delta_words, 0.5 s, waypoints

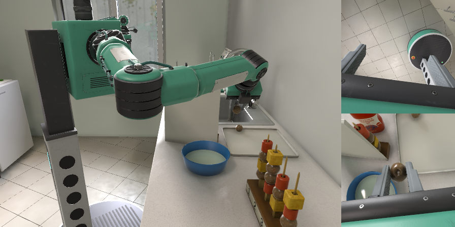R 240 289 818, 2 82 58, 100 -1 -2, 27. L -314 191 1701, 0 100 0, 55 0 -84, 110. Base. Camera 1409, 0 36 93, 100 1 0

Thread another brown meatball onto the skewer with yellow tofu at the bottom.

R left 20 up 41 near 143 cw 40 close 1 L right 0 tipaway 0 B500500500
